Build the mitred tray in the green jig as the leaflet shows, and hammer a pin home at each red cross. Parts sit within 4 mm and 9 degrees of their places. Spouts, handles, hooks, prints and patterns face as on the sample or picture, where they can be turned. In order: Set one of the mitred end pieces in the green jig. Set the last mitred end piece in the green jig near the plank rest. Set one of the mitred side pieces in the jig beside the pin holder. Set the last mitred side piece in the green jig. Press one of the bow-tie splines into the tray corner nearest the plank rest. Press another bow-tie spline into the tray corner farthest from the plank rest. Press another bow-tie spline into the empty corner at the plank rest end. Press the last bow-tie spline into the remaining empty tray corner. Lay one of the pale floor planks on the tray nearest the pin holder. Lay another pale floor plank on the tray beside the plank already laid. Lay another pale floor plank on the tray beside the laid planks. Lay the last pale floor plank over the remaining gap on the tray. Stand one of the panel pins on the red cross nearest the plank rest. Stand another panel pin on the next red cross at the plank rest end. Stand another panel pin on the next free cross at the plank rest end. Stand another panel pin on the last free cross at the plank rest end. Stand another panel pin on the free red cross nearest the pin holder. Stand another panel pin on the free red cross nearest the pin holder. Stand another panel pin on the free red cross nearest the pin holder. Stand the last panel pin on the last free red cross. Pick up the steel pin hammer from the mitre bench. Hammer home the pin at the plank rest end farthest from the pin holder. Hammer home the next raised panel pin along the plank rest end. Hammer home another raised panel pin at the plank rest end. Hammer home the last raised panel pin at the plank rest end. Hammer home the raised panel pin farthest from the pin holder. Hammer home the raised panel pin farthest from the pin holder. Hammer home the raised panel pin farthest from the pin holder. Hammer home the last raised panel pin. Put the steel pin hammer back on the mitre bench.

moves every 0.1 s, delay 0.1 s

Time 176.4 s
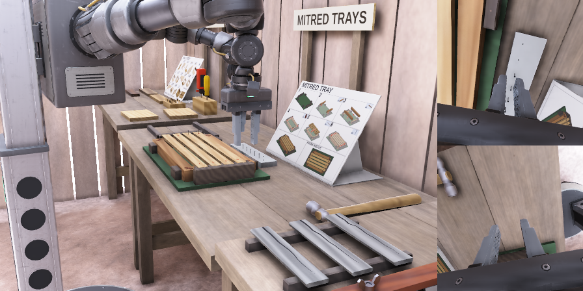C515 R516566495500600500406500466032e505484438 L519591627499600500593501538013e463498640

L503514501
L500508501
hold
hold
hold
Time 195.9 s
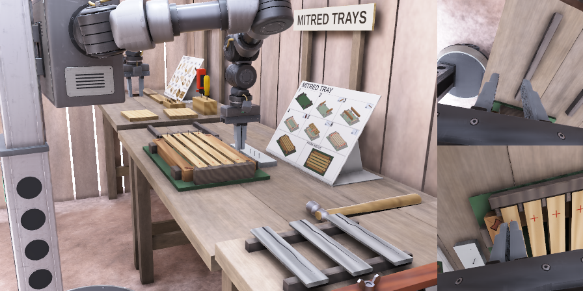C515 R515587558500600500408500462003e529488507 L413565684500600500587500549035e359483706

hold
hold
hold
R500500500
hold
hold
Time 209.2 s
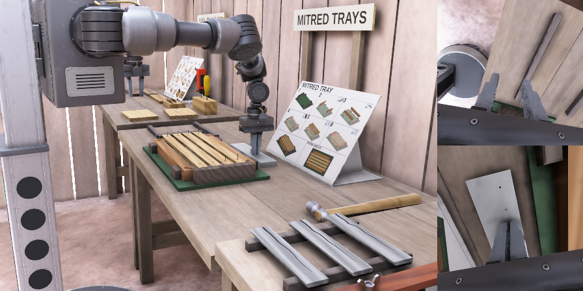C515 R531603603500600500407500462003e515505551 L413565684500600500587500549035e359483706

hold
R500493500
R500484500
R500471499
R499463498
R494459490
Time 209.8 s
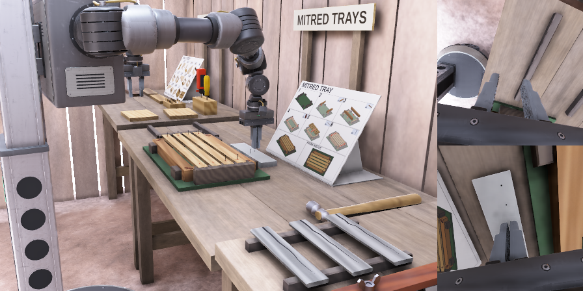C515 R531595603500600500407500462003e516500550 L413565684500600500587500549035e359483706

R486464480
R479476468
R473489459e516485460
R470498454e515490459
R468500453
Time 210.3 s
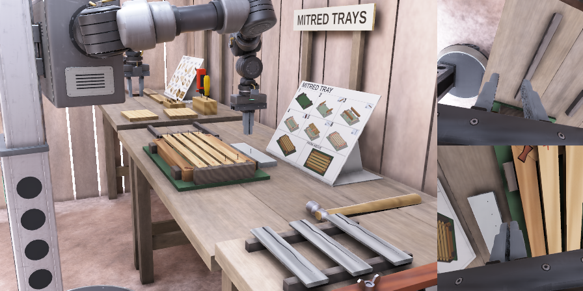C515 R521582589500600500407500462003e522488536 L413565684500600500587500549035e359483706

R469500455
R469500455
R469501454
R469501454
R470503455
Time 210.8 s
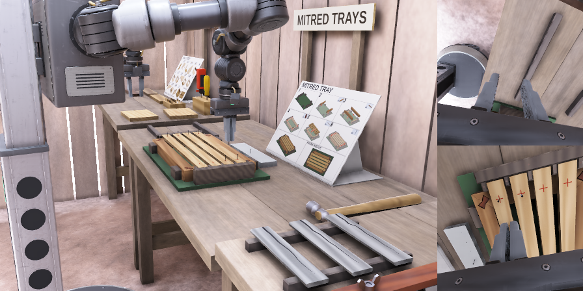C515 R504582563500600500407500462003e528486514 L413565684500600500587500549035e359483706

R473506460
R480511472
R490514486e501509498
R496511494
R499506498
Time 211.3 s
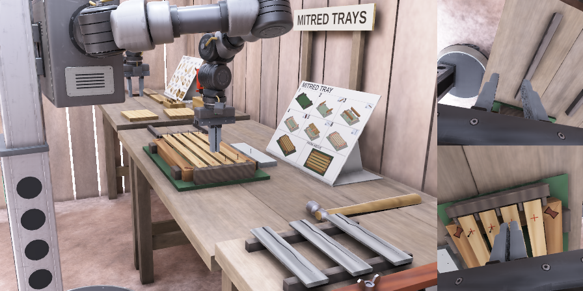C515 R496587551500600499407500462003e529490509 L413565684500600500587500549035e359483706

hold
hold
hold
R500500500
R499501501
R498505503503500499500
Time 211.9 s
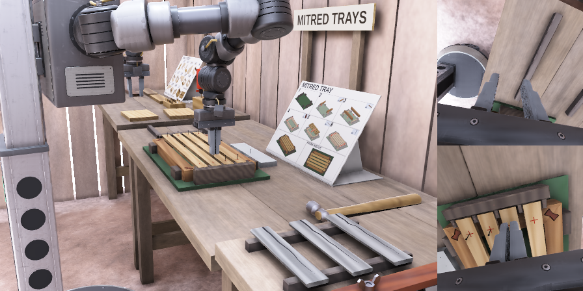C515 R496588551500600499407500462003e529491509 L413565684500600500587500549035e359483706

R498509505505500499500
R499510503
R500510501
R500510501
R500511500
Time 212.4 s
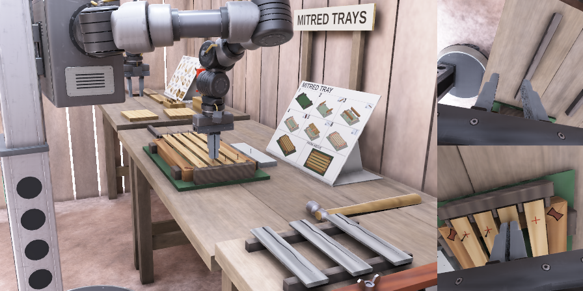C515 R495591552501600504407502462003e530495508 L413565684500600500587500549035e359483706

R500514500
R500515500
R500514500
hold
hold
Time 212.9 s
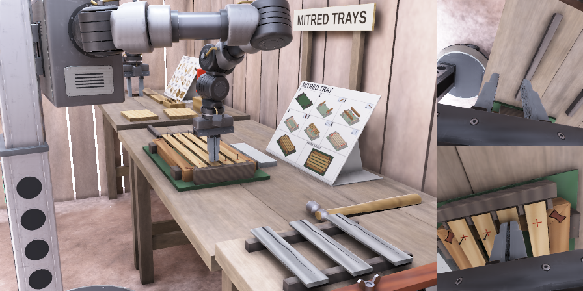C515 R495593552501600504407503462003e530497508 L412565684500600500587500549035e359483706

hold
R500505500
R500502500500500501510
R500501500
hold
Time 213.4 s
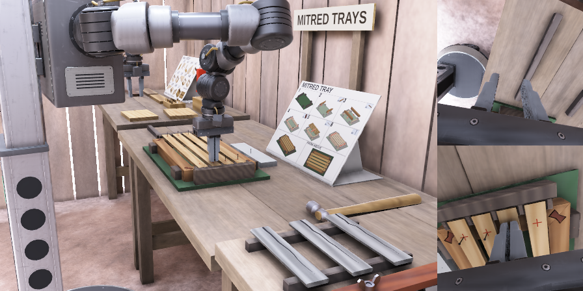C515 R495593552500600504407502462003e530497508 L413566684500600500587500549035e359483706

hold
R499498500
R500488501
R502477505
R510473518
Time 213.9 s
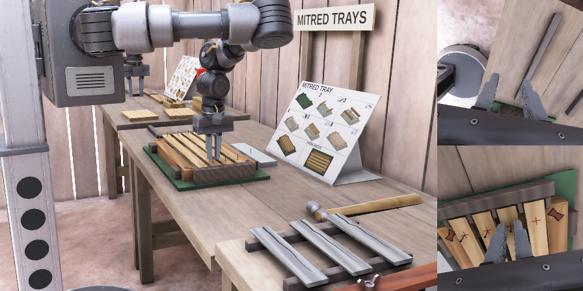C515 R496591552500600504407502462013e530496508 L413565684500600500587500549035e359483706

R517477531499499500500
R524487543e495486527
R527498548499500500500e494495534
R528503550499500500500e493501537
R528504550499500500500
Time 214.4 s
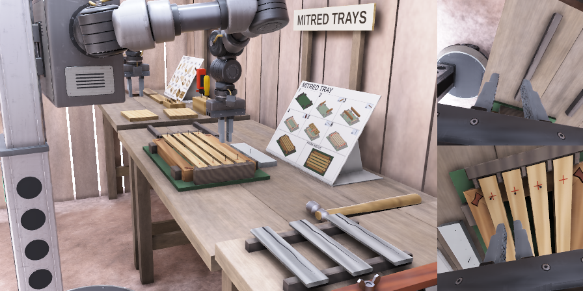C515 R506583571500600503408501462013e528487517 L413565684500600500587500549035e359483706

R527504549
R527504550
R527505550499500499500
R527505549
R525511544
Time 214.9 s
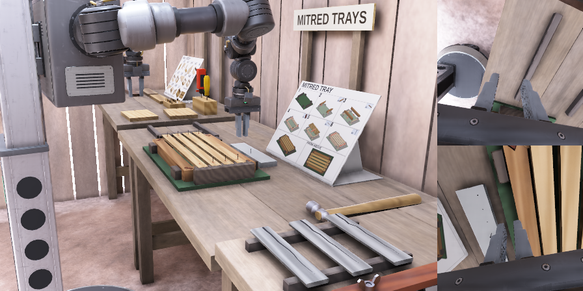C515 R520585597500600501408500462013e521490538 L413565684500600500587500549035e359483706

R521517537500500500500
R513522522
R506521510
R503515502
R501508500
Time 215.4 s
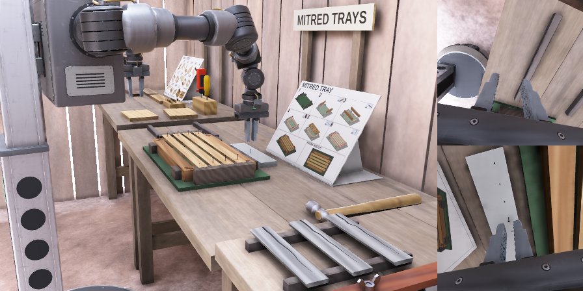C515 R527594611499600500408499462013e512498556 L413566684500600500587500549035e359483706

hold
hold
hold
R501509500500500499500
R502517500
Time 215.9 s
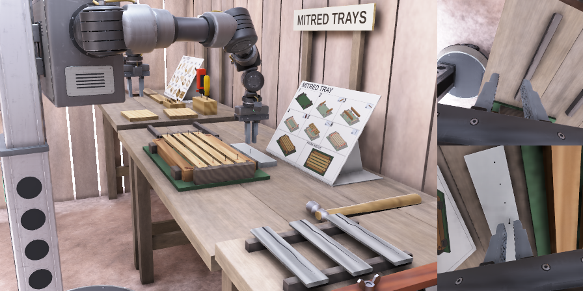C515 R527595611500600500408500462013e511500556 L413565684500600500587500549035e359483706

R502521499
R502518499
R500512500
R500504500
hold
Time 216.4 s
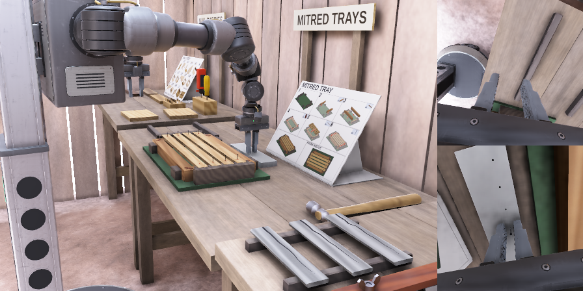C515 R528603611500600500408501462013e510506558 L413565684500600500587500549035e359483706

R500499499499500500487
hold
R500500500
hold
hold
hold
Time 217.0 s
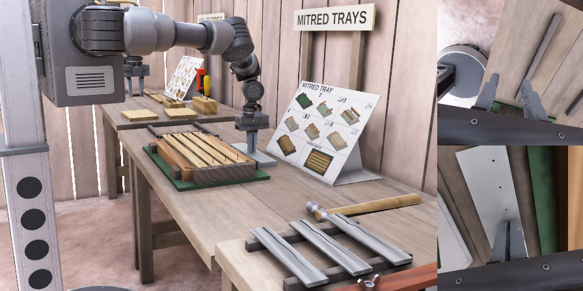C515 R528603610501600499408500462003e509506558 L413565684500600500587500549035e359483706

R500494500
R500486500
R500475500
R499468500
R500460500
R500459499
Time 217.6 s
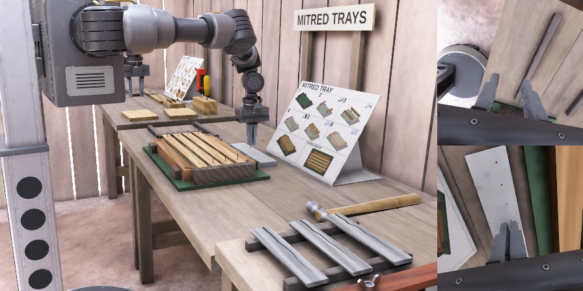C515 R528594611501600500408501462003e511499557 L413565684500600500587500549035e359483706

R499465500
R499475500
R500487500
hold
hold
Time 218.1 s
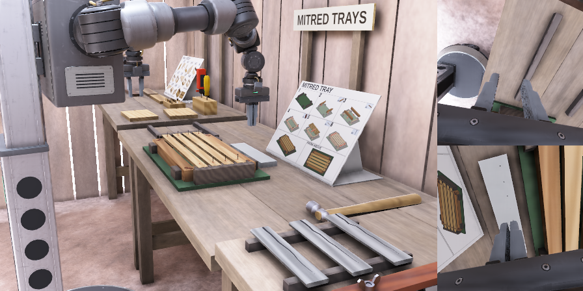C515 R527579611501600500408500462003e511489555 L413565684500600500587500549035e359483706

hold
hold
B499500496
B496500486
B490500470
